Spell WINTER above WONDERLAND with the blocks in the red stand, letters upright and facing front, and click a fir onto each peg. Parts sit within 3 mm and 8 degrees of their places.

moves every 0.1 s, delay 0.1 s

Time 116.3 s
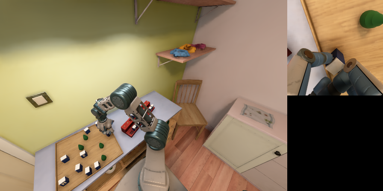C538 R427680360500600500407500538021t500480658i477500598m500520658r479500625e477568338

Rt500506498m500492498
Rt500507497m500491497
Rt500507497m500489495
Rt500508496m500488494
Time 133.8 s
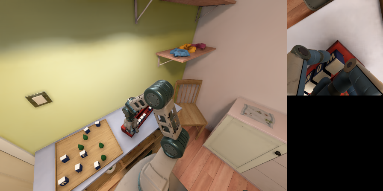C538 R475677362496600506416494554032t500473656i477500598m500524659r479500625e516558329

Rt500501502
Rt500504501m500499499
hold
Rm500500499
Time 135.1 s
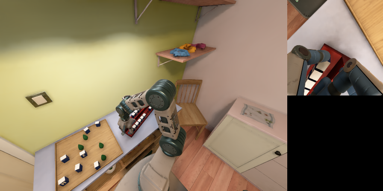C538 R462666352497600505440494579031t500474657i477500598m500524657r479500625e514555324

R448498459497541501500
R449500459497542501500e465509495
R448500459497542501500e464513493
R449500458498542501500e463512492
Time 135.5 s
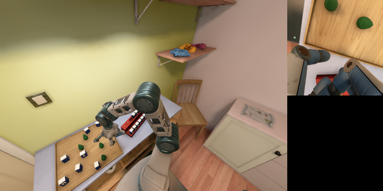C538 R441665335498600503496497600031t500474657i477500598m500524657r479500625e500559322

R448500459498542501500
R448500460498542501500
R448500460498542501500
R448500459499541501500
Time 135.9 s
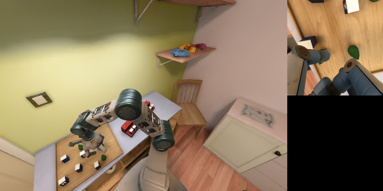C538 R419665317500600502554499584031t500474657i477500598m500524657r479500625e481564318

R450501460499540501500
R457501465499536500500
R465501472499529500500
R477506483499518501500
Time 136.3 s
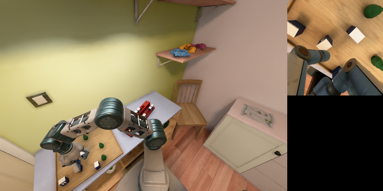C538 R400666302501600501589499546031t500474657i477500598m500524657r479500625e465571312

R489510491499509501500
R497507498500504501500
hold
R500500500
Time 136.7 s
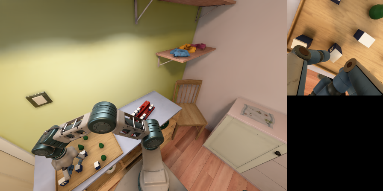C538 R397669300500600500592500538031t500474657i477500598m500524657r479500625e461573311

hold
R500500500
R500502500
R500506500e501505500
R500514500
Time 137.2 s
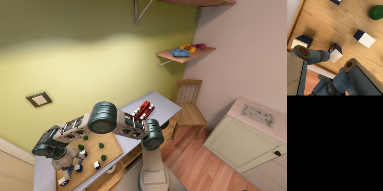C538 R397669300500600500592500539031t500474657i477500598m500524657r479500625e461573311

R500523500499499500500
R499524500
R499518500
R500510499
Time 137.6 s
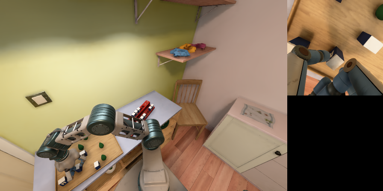C538 R397677299500600499592500539031t500474657i477500598m500524657r479500625e459577311

hold
hold
hold
Rt500509500m500494500
hold
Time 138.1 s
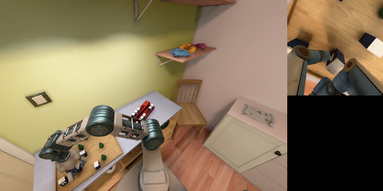C538 R397679299500600499592500539031t500474657i477500598m500524657r479500625e458577311

Rt500507500
Rt500503500m500496500
Rt500504500m500494499
Rt500505499m500492498
Rt500506499m500490497
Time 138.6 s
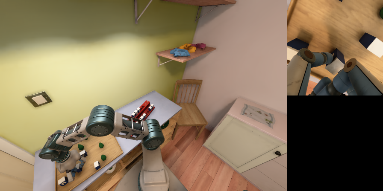C538 R397679299500600499592500539020t500481658i477500598m500520659r479500625e458577311

Rt500507497m500488495
Rt500508496m500487494
Rt500508495m500488494
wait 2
R500497500
R501491501
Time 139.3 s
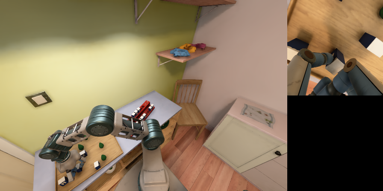C538 R397679299500600499592500539019t500482658i477500598m500519659r479500625e459577311

R506480507500497500500
R514470514501493500500
R526463527501486500500
R537460537501480500500
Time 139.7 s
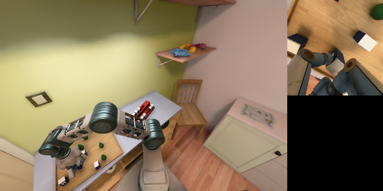C538 R401669303500600500589500546019t500482657i477500598m500520659r479500625e467570314

R543460544502477499500
R545463546502476499500
R544471545502476499500
R545480546502476499500
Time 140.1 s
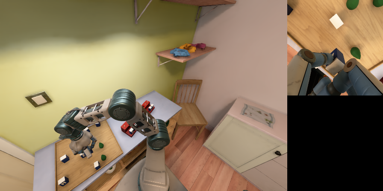C538 R416655319499600502572499570019t500482657i477500598m500520659r479500625e483561319

R545490546502476498500
R544497546502476498500
R544500547502476498500
R545500546502476498500
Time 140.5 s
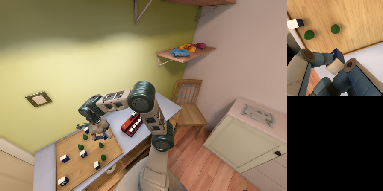C538 R435649339499600504543497590019t500482657i477500598m500520659r479500625e501556323

R545500546502476498500
R544500545503476498500
R544500546503476498500
R544500546502476498500
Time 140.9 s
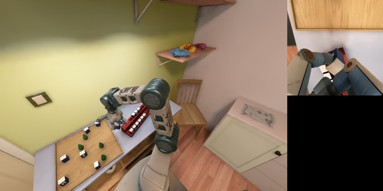C538 R456649361499600507505493600019t500482657i477500598m500520659r479500625e515554325

R544500545502476498500
R544500545503476498500
R545500546503476497500e515505509
R545500546502476497500
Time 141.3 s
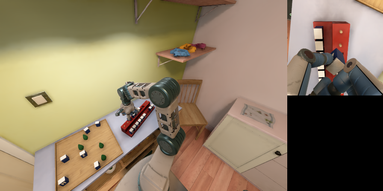C538 R475649381498600510470490595019t500482657i477500598m500520659r479500625e523555328

R545500545502476497500
R543500545503476497500
R543500545503476497500
R543500544503476497500
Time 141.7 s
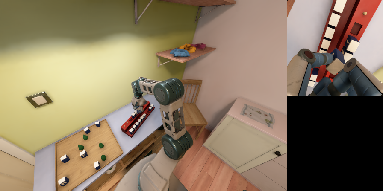C538 R492650398499599511442490581019t500482657i477500598m500520659r479500625e526557333

R539504541502478497500
R533510535502482497500
R523523524502487498500e507515518
R513532513502493499500
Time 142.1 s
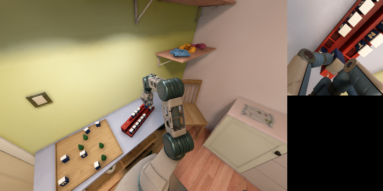C538 R509652415498599513420491559019t500482657i477500598m500520659r479500625e530561342

R504529505501497499500
R499519501
hold
R500502499
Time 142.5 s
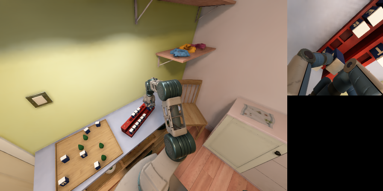C538 R512663419499599514416492553019t500482657i477500598m500520659r479500625e531566347

hold
hold
hold
R500506500501500502500
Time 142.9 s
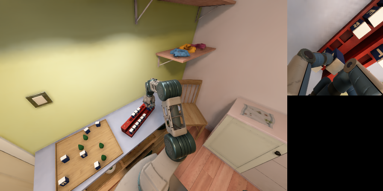C538 R512664419499599514416491553019t500482657i477500598m500520659r479500625e531566348

R500513500502500503500
R501517500
R500517500501500501500
R499515500
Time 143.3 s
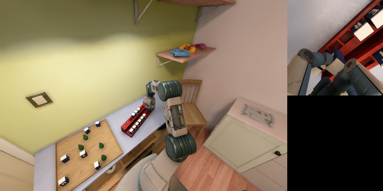C538 R512668419496599516416488553019t500482657i477500598m500520659r479500625e531567348

R500512499
R500509498
R500506497
R500505496
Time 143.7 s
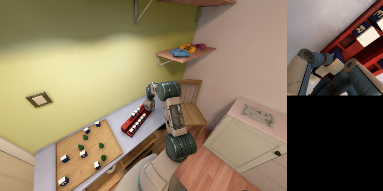C538 R512674418496599516416488553019t500482657i477500598m500520659r479500625e531569350

R501505496
R500505498498500500500
R500504501496500500500
R500504504494500501500
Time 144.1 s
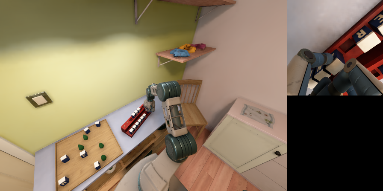C538 R512676417496599515416489553019t500482657i477500598m500520659r479500625e531570352

R501504506493500501500
R501502504494500501500
hold
R500500500
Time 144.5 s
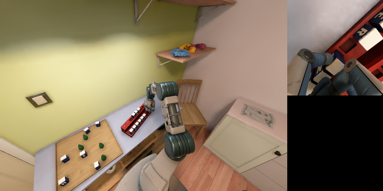C538 R513678418495600506416492554019t500482657i477500598m500520659r479500625e531573356

hold
hold
hold
Rt500490500m500503500
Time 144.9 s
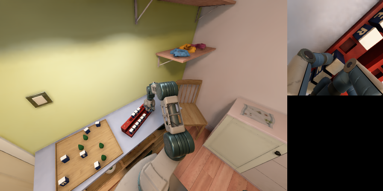C538 R512678419495600506416492554019t500482657i477500598m500520659r479500625e531573356

Rt500490498m500505500
Rt500491497m500507500
Rt500494499m500504500
Rt500499501m500501500
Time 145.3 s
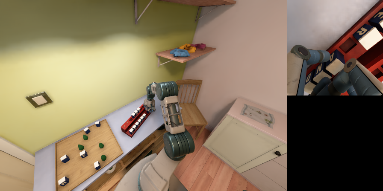C538 R512678419495600506416492554033t500472655i477500598m500524659r479500625e531573356

Rt500502502m500499499
Rt500503502
hold
hold
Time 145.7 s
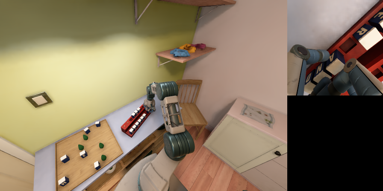C538 R512678419495600506416492554032t500473657i477500598m500524658r479500625e531573356

R500496500
R499491500
R496480499500499500500
R491469497500495500500
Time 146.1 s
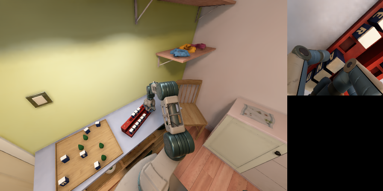C538 R512676419495600506416492554031t500473658i477500598m500524658r479500625e531572355

R475462492501485499500
R458461486501475498500
R445463483501468497500e479490485
R439467481500465497500
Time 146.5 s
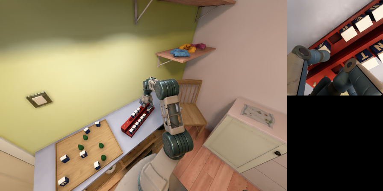C538 R502661416494600507407492536031t500473658i477500598m500524658r479500625e527566349

R438478480500464497500
R437489481500463497500
R437497481500463497500
R437499480500463498500
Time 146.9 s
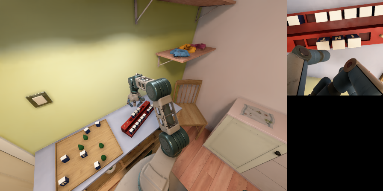C538 R476651407496600505401497484031t500473658i477500598m500524658r479500625e516564346

R437500480500463498500
R437500480500463498500e463511502
R438501481500463499500
R438500481500463499500
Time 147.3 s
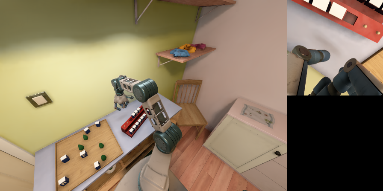C538 R450651399498600503425500434031t500473658i477500598m500524658r479500625e500567347

R438500481500463499500
R437502480500463499500
R438509480500464499500
R440519481500465499500
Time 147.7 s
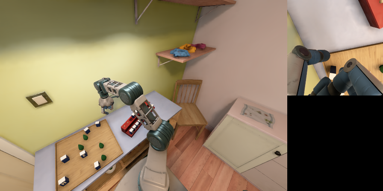C538 R420651389499600501477501403031t500473658i477500598m500524658r479500625e476574348

R447532484499469499500e456530502
R458540487499475500500e463531503
R474533492500484501500e477522501
R487520496501492501500
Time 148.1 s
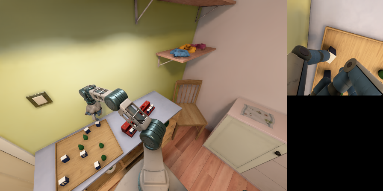C538 R399665382501600499519499402031t500473658i477500598m500524658r479500625e460586349

R496508499501497501500
hold
hold
hold
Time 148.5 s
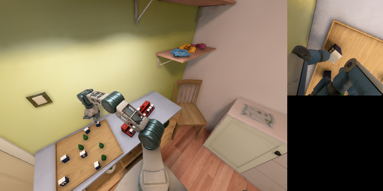C538 R397668382500600500523500403031t500473658i477500598m500524658r479500625e459587348

hold
R499504500
R499510500
R498519500
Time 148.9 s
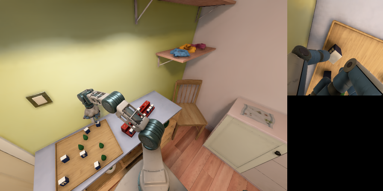C538 R397669382500600500523500403031t500473658i477500598m500524658r479500625e459587349

R498525500
R499522499
R499514500
R500506500
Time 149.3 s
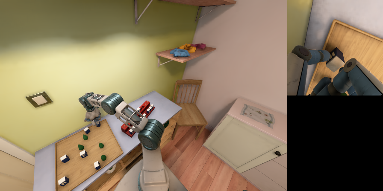C538 R396678382500600500523500403031t500473658i477500598m500524658r479500625e457591349

hold
hold
hold
Rt500509500m500494500
hold
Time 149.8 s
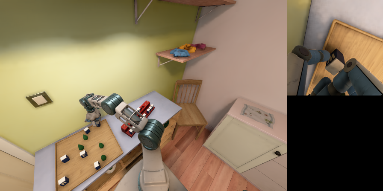C538 R396679382500600500523500403031t500474658i477500598m500524658r479500625e457591349

hold
Rm500497500
Rt500504499m500495499
Rt500506498m500492498
Rt500507497m500490497
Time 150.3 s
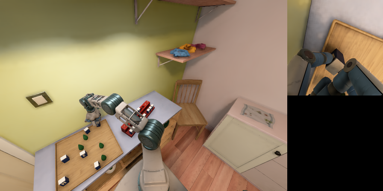C538 R396679382500600500523500403020t500481658i477500598m500520659r479500625e457591349

Rt500507496m500489495
Rt500508496m500488494
Rt500508496m500489494
hold
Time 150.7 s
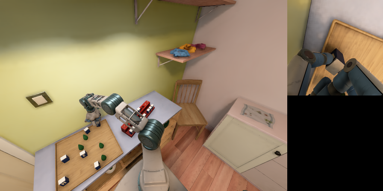C538 R396679382500600500523500403019t500482658i477500598m500519659r479500625e457591349

hold
R500497500
R501492500
R506481500500505500500
R514471501501512500500
